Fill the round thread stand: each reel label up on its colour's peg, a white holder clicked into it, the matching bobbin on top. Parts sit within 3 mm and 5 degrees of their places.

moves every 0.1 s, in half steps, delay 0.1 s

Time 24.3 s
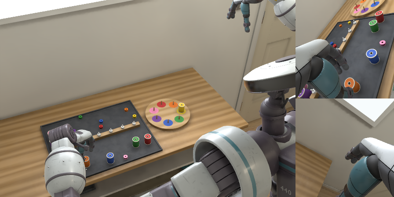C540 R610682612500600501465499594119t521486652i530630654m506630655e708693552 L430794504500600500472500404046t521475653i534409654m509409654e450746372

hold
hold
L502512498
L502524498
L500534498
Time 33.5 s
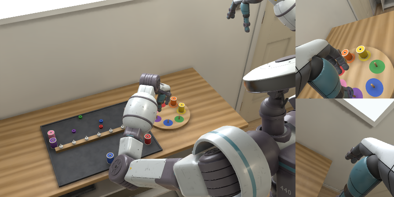C540 R610682613499600501465499593119t521486652i530630654m506630655e708693552 L519788578499600501456501410045t521475653i534409654m509409654e478767451

L432504404498494498500e446502402
L434504402498496498500
L432504404498496500500
L434506404498494500500
L434504404498494500500
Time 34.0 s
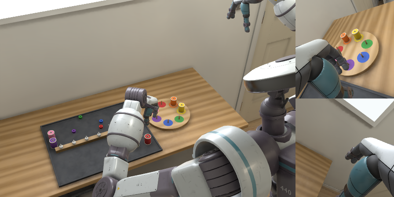C540 R610682612500600501464499593119t521486652i530630654m506630655e708693552 L501789554499600501461501408045t521475653i534409654m509409654e465767425

L436508406498494500500
L440512414498494500500
L454520432498494500500
L470528458498494500500
L486528480
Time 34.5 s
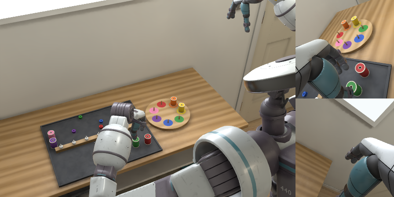C540 R610682612500600501465499593119t521486652i530630654m506630655e708693552 L488792535499600501466500406046t521475653i534409654m509409654e459764403

hold
L498502500500500500500
L500500500
hold
L500506500
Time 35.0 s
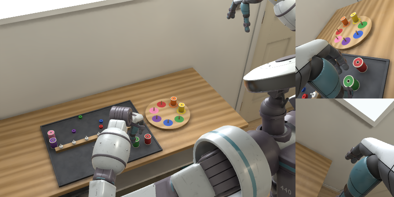C540 R610682612500600501465499593119t521486652i530630654m506630655e708693552 L488794534500600500466500406046t521475653i534409654m509409654e459765401

L500516500
L500528500
L500532500
L500530500t500496500i500502500m500503500
L500522500t500492500i500506500m500506500
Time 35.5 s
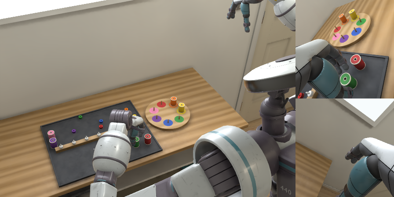C540 R610682612500600501465499593119t521486652i530630654m506630655e708693552 L488800534500600500466500406044t521474653i534409654m509409654e461766400

L500514500t500489500i500509500m500509500
Lt500496500i500509500m501506500
Lt500497500i500504500m501504500
Lt500501500i500499500m500499500
Lt502484496i499505499m499506498
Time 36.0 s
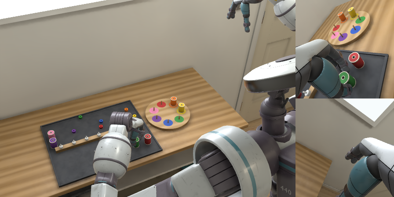C540 R610682612500600501465499593119t521486652i530630654m506630655e708693552 L488802534500600500466500406029t521467653i534418654m509417654e461767400

Lt504468489i498514496m499514495
Lt505459482i497521493m499520491
L500488500t504463485i497520493m499519492
L500468500500504500500t504465486i497521493m499520492
L506442506500506500500t503467487i497520494m499519493
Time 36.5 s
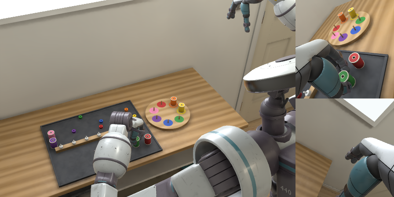C540 R610682612500600501465499593119t521486652i530630654m506630655e708693552 L488799534500600500465500406023t522462652i534419654m508418654e460766401

L516422514500508500500t503470489i498517495m500516494
L540424532500508500500t503474491i498514496m500514495
L564444552500506500500t502478493i498512497m500512496
L584470566500506500500t502481494i498510497m500510496
L588486572500508500500t501484495m500509496
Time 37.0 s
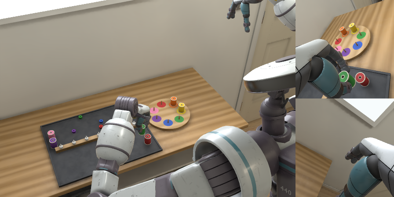C540 R610682612500600501465499594119t521486652i530630654m506630655e707693552 L500784543499600500459500409024t522463652i533419655m509418654e461765416

L590494572500508500500t501485496i499509497m500509497
L592498572500506500500
L590498570500506500500t502480494i499510497m500510496
L592498572500508500500t502478493
L590498572502508500500m499510496
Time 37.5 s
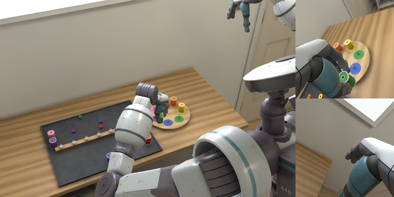C540 R610682612500600501465499594119t521486652i530630654m506630655e707693552 L523783562499600499454499411024t521464653i534420654m509419654e472768440

L592500572502506500500t502478493i498510497m499511496
L586506568502506500500t502477493i498511497
L580516562502508500500
L558526546502508500500t503476493
L534536526502508498500t503477493
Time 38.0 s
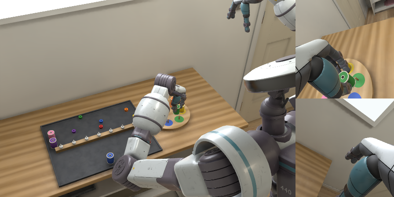C540 R610682613500600501465499594119t521486652i530630654m506630655e707693552 L544786578499600500448499415024t521463653i534420654m509419654e486769459

L512532510
hold
L500504498500500500500t502479494i498511497
hold
hold
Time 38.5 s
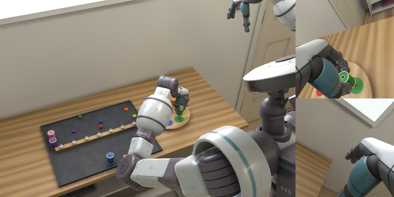C540 R610682612500600501465499593119t521486652i530630654m506630655e707693552 L545790579500600500446500416024t521463653i534420654m509419654e488770459

L500504500t502480494i499510497m500510496
L502508500502500500500
L502512498t502481494
L500514498i498509497
L498516500
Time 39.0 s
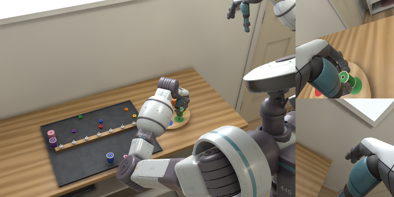C540 R610682612500600501465499593119t521486652i530630654m506630655e708693552 L546793579500600501446500416024t521464653i534420654m509419654e488771458

L500522502
L500526500t503478493i498510497
L500526500t503477493i498511497m499511496
L500520500
L500514500
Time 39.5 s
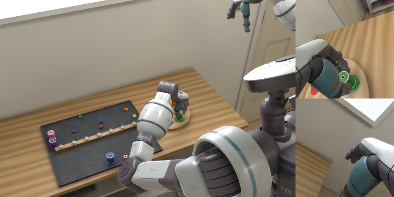C540 R610682612500600501465499593119t521486652i530630654m506630655e708693552 L545798579500600501446500416024t521463653i533420654m508419654e489773457

hold
hold
L500502500
hold
hold
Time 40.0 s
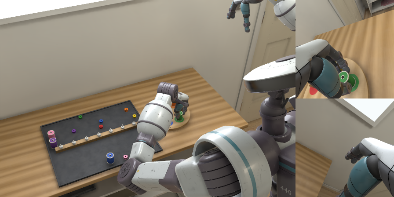C540 R610682612500600501465499593119t521486652i530630654m506630655e708693552 L545799579500600501446501416024t521463653i533420654m508419654e489773456

Lt501489497i499506498m500506498
Lt500501500i500501500m500501500
Li500499500m500499500
hold
Lt500499500i500499500m500498500
Lt500501500i500498500
Lt500503500i500496500m500495500
Lt500504500i500496500m500494500
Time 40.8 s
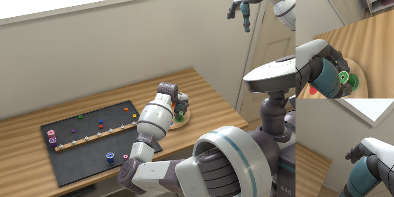C540 R610682612500600501465499593119t521486652i530630654m506630655e708693552 L545799579500600501446501416029t521467653i534416654m508418654e489773456

Lt500502500i500498500
Lm500494501
L502488502i500501500m500494501
L502466502498502500500
L488448490m500496501
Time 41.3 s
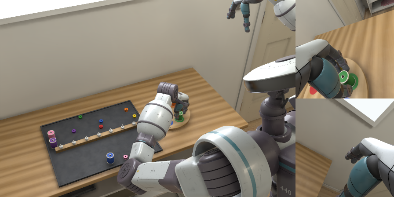C540 R610682612500600501465499594119t521486652i530630654m506630655e708693552 L546796579500600501446501416036t521469653i534415654m508411654e489772457

L462442468t500501500m500501501
L436456442500502500500t500505500i500495500m501499500
L422476426t500506500i500494500m501499500
L414496418498502500500
L412506418498502500500
